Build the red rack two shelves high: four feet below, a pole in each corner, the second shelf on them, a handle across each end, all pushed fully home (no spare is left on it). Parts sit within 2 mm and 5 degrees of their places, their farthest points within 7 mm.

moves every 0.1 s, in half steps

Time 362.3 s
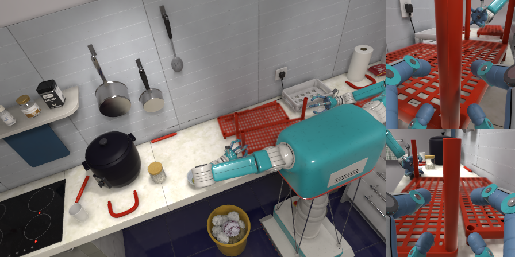C545 R632789557401497488489569571056t500465623i535500623m500535623r465500623e737746535 L519799502580498560543431441056t500535623i535500623m500465623r466500623e467747421

hold
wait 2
Lt500521501i518500501m500482501r482500501
Lt500518502
Lt500525498i518500500m500482500r482500500
Lt500528493i515500499m500482498r486500499
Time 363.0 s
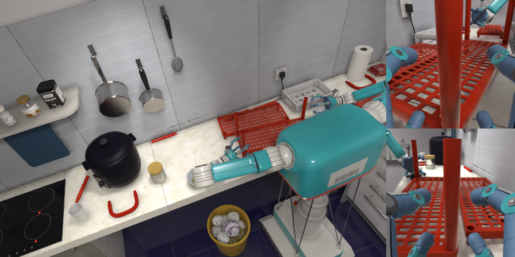C545 R632789557401497488489569571056t500465623i535500623m500535623r465500623e736746535 L519799502580498560543431441097t500558623i552500624m500448624r448500624e467747421

Lt500527491i512500499m500482496r489500499
Lt500520493i509500500m500482496r491500500
Lt500513495i507500500m500482494r493500500
Lt500509496i507500499m500483493r494500500
Lt500508496i507500499m500485494r494500500
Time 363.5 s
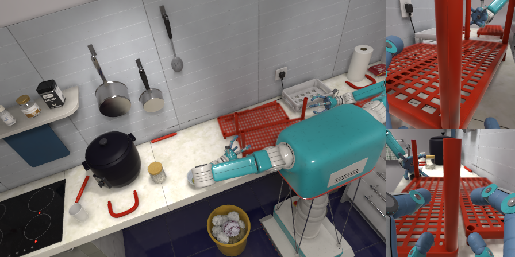C545 R632789557401497488489569571056t500465623i535500623m500535623r465500623e736746535 L519799502580498560543431441126t500586614i566500623m500422617r435500623e467747421

Lt500508495i507500499m500489495r494500499
Lt500508494i506500499m500492496r494500499
Lt500508494i506500499m500493496r494500499
Rt500490500i510500500m500511500r490500500 Li506500499m500494497r494500499
Rt500478500i518500501m500518501r482500501 Li505500498m500495497r494500498
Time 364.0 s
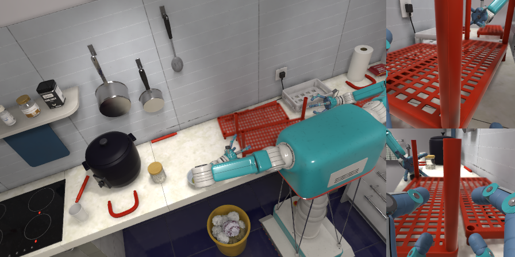C545 R632789557401497488489569571065t500461623i539500623m500540623r461500623e736746535 L519799502580498560543431441126t500598606i577500622m500409611r426500622e467747421

Rt500480500i518500500m500518500r482500500 Lt500501499m500495497
Ri516500500m500518499r484500500 Lm500495497r497500499
Ri512500499m500518497r488500499 Lm500495497
Ri509500500m500518496r491500500 Lm500496497
Ri507500500m500518495r492500500
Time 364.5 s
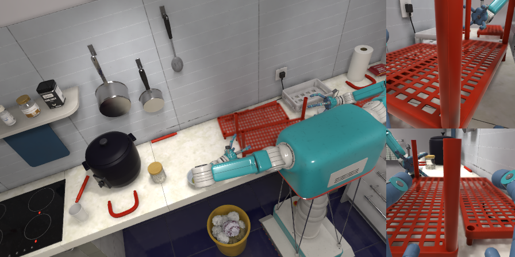C545 R632789557401497488489569571107t500444623i559500623m500564621r441500623e736746535 L519799502580498560543431441126t500598605i578500620m500403607r422500621e467747421

Ri506500500m500517494r494500500
Ri506500500m500514495r494500500
Ri506500499m500511495r494500499
Ri506500499m500509496r494500499
Ri506500499m500507496r494500499
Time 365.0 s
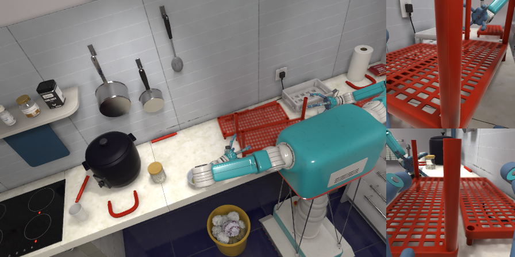C545 R632789557401497488489569571126t500444623i568500623m500585614r432500623e736746535 L519799502580498560543431441126t500598605i578500620m500402606r422500621e467747421

Ri505500499m500506497r494500499
R500496500i505500499m500505497r494500499 L499496498
R496486508506502498500i505500499m500505497r494500498 L491494491
R490474520512506496500t500501500i505500499m500505497 L478492484
R482464530519510496500i504500499m500505497r498500499 L465490478
R478456538527512493500m500505497 L454488481498498501500
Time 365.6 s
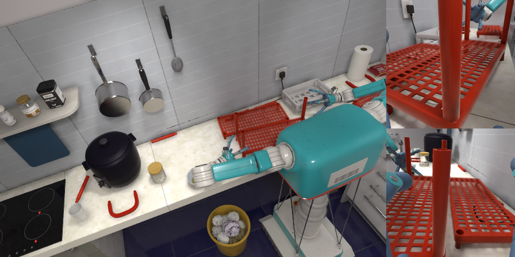C545 R631785560400499491493565576126t500444623i577500621m500592611r423500621e736744535 L516798499580498560542431442126t500598605i578500620m500402606r422500621e468744419

R475454545529514489500t500501500m500505497 L452490498493492500500
R472456547532514490500m500504497 L451492518486486498500
R472462547532514490500t500502499 L454492543480480497500
R473466549532512487500t500503499 L456496559478476496500
R475468547531512485500t500503499m500502497 L458498565475474493500
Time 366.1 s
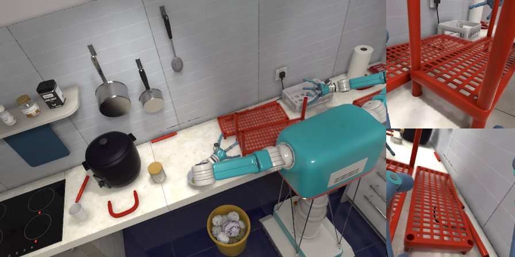C545 R623774574401511506510537592126t500447622i578500621m500597608r422500621e734740538 L501797506570506571548423459126t500598605i578500620m500402606r422500621e468740418

R474468546532512482500t500503499 L459498566475472493500
R475470545532510482500m500504496e475466520 L459498563477472492500
R477472543530508481500m500504496e471458521 L458498562476472490500
R476476542529506479500e468454520 L460498561477472489500
R476478539529504479500t500502499m500502498e461448521 L460496558479472488500
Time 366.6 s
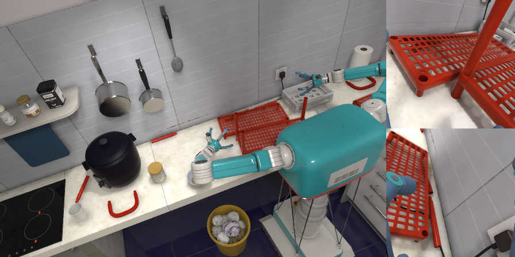C545 R616767587405525520522506597126t500449621i578500621m500599606r422500621e727730543 L489797525551519584548413491126t500598605i578500620m500402606r422500621e467742423

R477478536529504479500e458444517 L462496554481472487500
R478480535528504477500 L463498551481472487500
R479482532527500476500m500499500 L463498548480474485500
R478484531526498474500m500499500 L465498547481474484500
R478486528525498473500t500499500m500499501 L464498546481472484500
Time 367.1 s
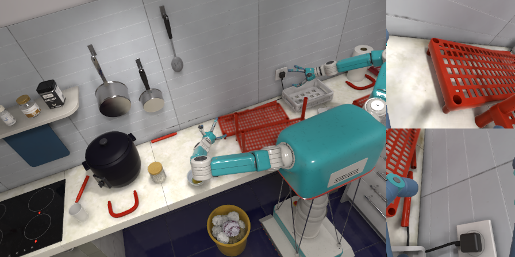C545 R611763596412537528522478595126t500451620i578500621m500599606r422500621e714715547 L480797538534529590535408516126t500598605i578500620m500402606r422500621e466743429

R480488524525496473500t500499501 L467498543481472484500
R482492523523494471500m500501499 L469496539483472483500
R482494520522494472500t500501499 L472496537483472483500
R482496516521492470500 L471496535484472482500
R482498513519490472500t500501499 L476496535484474482500
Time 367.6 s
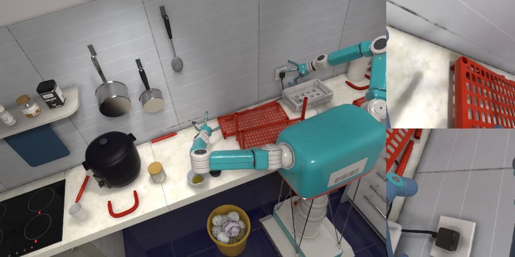C545 R605761604424554535505452587126t500451620i578500621m500598607r422500621e697698546 L470797551514541590509409540126t500598605i578500620m500402606r422500621e466741438

R484498512518488470500 L478496531484474482500
R486502508518486470500 L480496531484472482500
R485504503515484470500 L481498528484472482500
R486506500513482471500t500499501e445482492 L484496526486472480500
R487506499512482472500e459492497 L486496525486474480500
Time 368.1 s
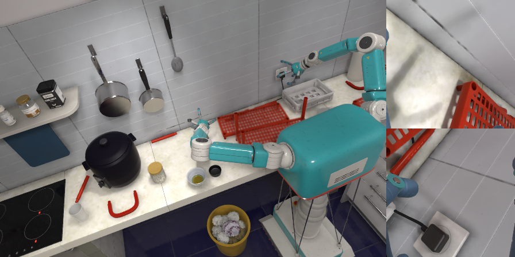C545 R601762606435568535481441579126t500452620i578500621m500597607r422500621e679689543 L464797559501551586484415551126t500598605i578500620m500402606r422500621e468735450

R488510497512482472500t500498501e462496498 L489496523485474479500
R488512494509480471500e462498498 L494494522486472480500
R487512489507478473500t500501499e462500498 L494496519486472480500
R489514488507476473500e463500500 L496496518486472480500e516480540
R491516487507474473500 L501494519486474480500e512494533
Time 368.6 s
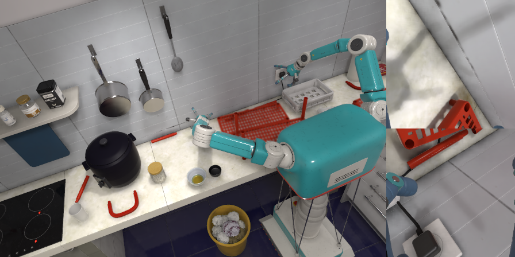C545 R598767604450581530448444565126t500451620i578500621m500597607r422500621e668689543 L462797566491565576452431553126t500598605i578500620m500402606r422500621e472726462

R491518484506474474500 L503496515485474479500e511498529
R492518481504474475500 L505498514483472480500
R493518480503474476500t500499501 L509494513484472482500
R495522479501472477500 L514496512486474480500
R494522477501472477500 L513496511486474480500
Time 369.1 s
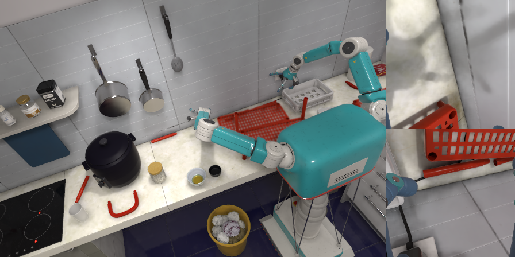C545 R596772600463590523424457548126t500451621i578500621m500597607r422500621e659691543 L463798569487576563429448548126t500598605i578500620m500402606r422500621e476726470

R494524477501470477500t500501500 L515496507484472482500
R494526475499470478500e481518511 L519494506484472482500
R496526473498470480500e481518511 L523496505484472482500
R496528473496470481500 L525498504483472483500
R496532473496470481500t500499500 L527498503483474483500
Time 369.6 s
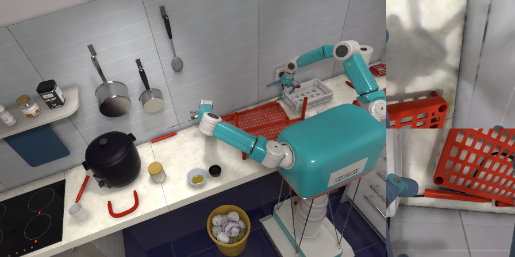C545 R595781594478597514406475524126t500452621i578500621m500597607r422500621e653695545 L468798571487587548411469532126t500598605i578500620m500402606r422500621e481725479

R497534472494470482500 L530496501482474486500
R499536471494468482500t500498500 L533494498482472486500
R499540471494468482500t500499500e484532516 L536496496481472484500
R497546472493470483500t500501500e488540521 L538498495480474485500
R499552478493474487500 L541498495479474488500
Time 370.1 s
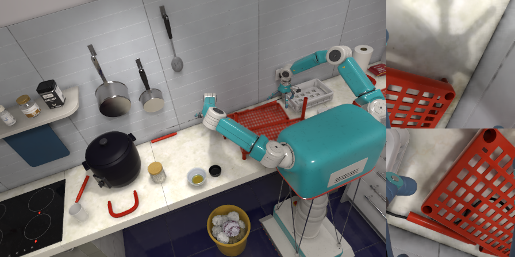C545 R594792586493600504400494496126t500450621i578500621m500597607r422500621e648703549 L477798570491596528401488511126t500598605i578500620m500402606r422500621e487725487

R502552482496480491500 L544496493479474488500
R501544487497490495500e494534516 L543498489479474488500
R500532493499496498500e502528516 L542502487477476489500
R502516496t500499500e501514509 L537512490480480492500
L529520492485486493500
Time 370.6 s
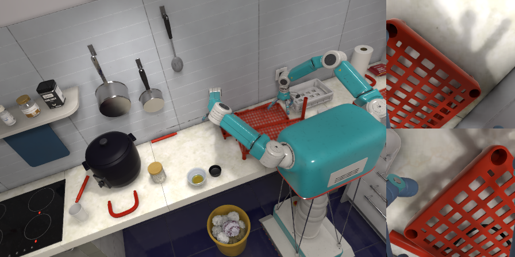C545 R594805583500600500401500483126t500451621i578500621m500597607r422500621e646710552 L490800568498600505401499487126t500598605i578500620m500402606r422500621e494726495

L517522493492492496500
Rt500501500 L508518494
L503510498
hold
hold
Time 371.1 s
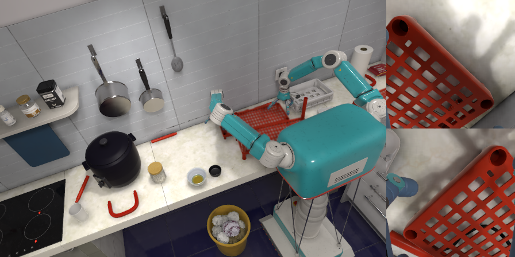C545 R594804583499600500401499483126t500452621i578500621m500597607r422500621e646710552 L493805567500600501401500484126t500598605i578500620m500402606r422500621e495729497

Rt500499500 L502496499
hold
Rt500498500
R500500500t500499500 L500500497
R500508500t500501500 L500508497
R502518499 L502520499
R502528499502502499500 L503530498
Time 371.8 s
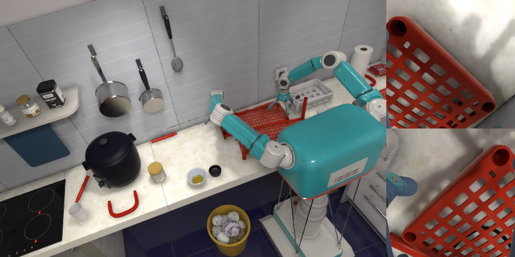C545 R594807583499600500401499483126t500451621i578500621m500597607r422500621e645712553 L493807567500600501401500484126t500598605i578500620m500402606r422500621e495730497

R501530502 L503532498
R500522500 L502524499
R502512499t500499500 L502512499
L500502497501502502500
L500498497
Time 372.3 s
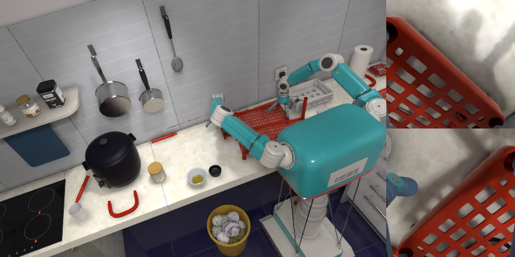C545 R594812584500600501401500484126t500451621i578500621m500597607r422500621e643715553 L493813567500600501401500484126t500598605i578500620m500402606r422500621e495733498

Rt500501499 L502496499500500500500
hold
hold
hold
R500500497 L500500497
R500502497501500502500t500499501 L500502497
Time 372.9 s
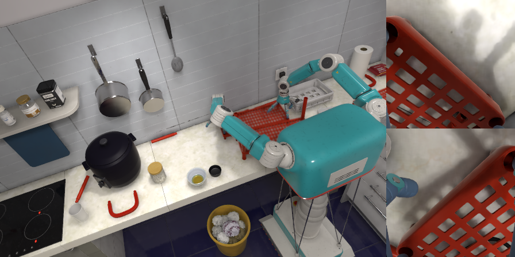C545 R594813584500600501401500484126t500452620i578500621m500597607r422500621e643715553 L493813567500600501401500484126t500598605i578500620m500402606r422500621e495733498

R500508497 L499508498
R500512500t500498501 L499512498
R502516499 L502516499
R500514497t500501499 L502514499
R500510497 L500510497
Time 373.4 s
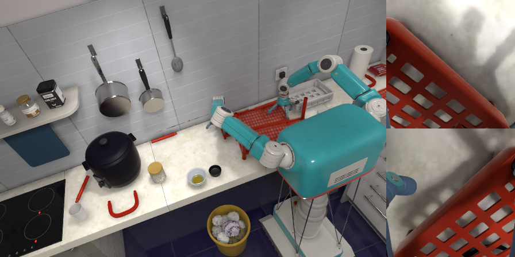C545 R594817584499600501401500484126t500450621i578500621m500597607r422500621e643718554 L493817567500600501401500484126t500598605i578500620m500402606r422500621e495736499

R500506497 L499504498500500500500
hold
hold
R502498499500500500500t500500501m500502498r501500501 Lr501500500
Rt500499501i499500500 L500498497
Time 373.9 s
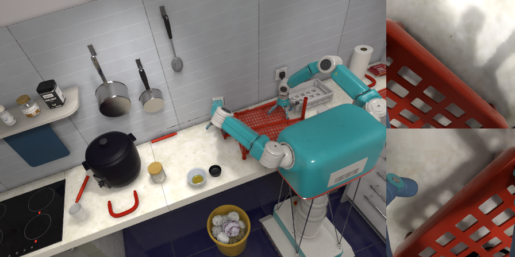C545 R594817584499600501401499484126t500451620i578500621m500598607r421500620e643718554 L493818567500600501401500484126t500598605i578500620m500402606r422500620e495737499

Rm500503498r502500502 Lr502500501
Rt500501500m500503497r503500502 Li495500503m500501501r506500503
Rr504500502 Li493500502r507500502
Ri501500500m500499500r502500500
Rm500499501r498500498 Li495500501
Rt500499500r496500497 Li492500502m500502501
Ri499500501m500501499r497500498 Li489500503m500502502
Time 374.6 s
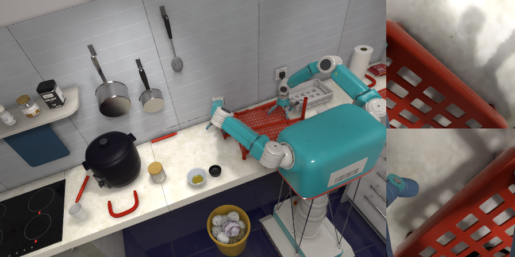C545 R594818584499600502401499484126t500452621i579500620m500599606r421500620e643718554 L493818567500600501401500484126t500598605i575500621m500402607r424500620e495737499

Rt500498501r500500499 Li488500504
Rt500499500i499500500r501500501
Rt500501500i498500500r502500502 Lm500501500
Ri500500499r501500501
Ri499500499 Lm500501501
Rm500501499 Li491500503
Rt500499500i500500501 Lm500498499
Ri494500503r505500503 Lm500499499r507500503
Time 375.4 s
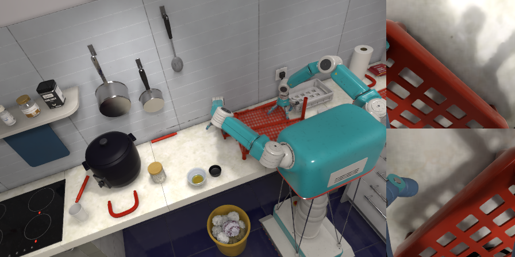C545 R594818584499600502401499484126t500451621i578500620m500598606r422500620e643718554 L493818567500600501401501484126t500598605i573500621m500401606r423500620e495737499

Rt500498500i490500503r506500502
Ri493500502
Rt500501499i492500502r503500500
Ri489500503
Ri487500504
Rr504500502
Ri490500503r506500503
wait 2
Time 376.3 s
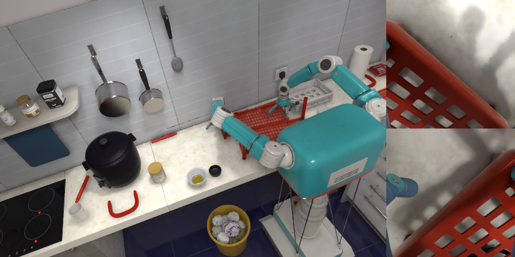C545 R594818584499600501401499484126t500451620i572500622m500599606r421500619e643718554 L493818567500600501401500484126t500598605i573500621m500401606r423500620e495737499

R499492498 L502492499
R499484498 L502484499
R500476497 L502476499
R500472497 L500472497
R499476498 L500476497
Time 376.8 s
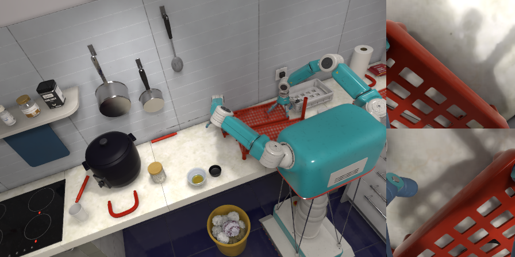C545 R594813584499600501401499484126t500451620i572500622m500599606r421500619e643716554 L493814567500600501401500484126t500598605i573500621m500401606r423500620e495734498

R500482500 L502482499
R502488499 L502488499
hold
hold
hold
R502490499 L502490499
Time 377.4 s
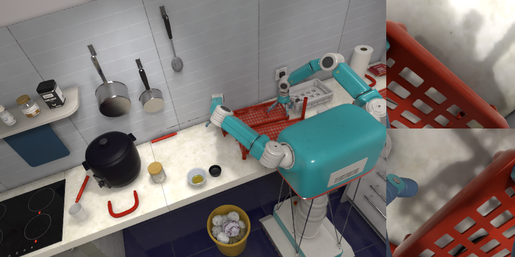C545 R594812584499600501401499484126t500451620i572500622m500598606r421500619e644714553 L493812567500600501401500484126t500598605i573500621m500401606r423500620e495733498

R502478499 L502478499
R504464499 L504462499
R507450500 L508450501
R511436502 L512434503
R515424504 L515424504
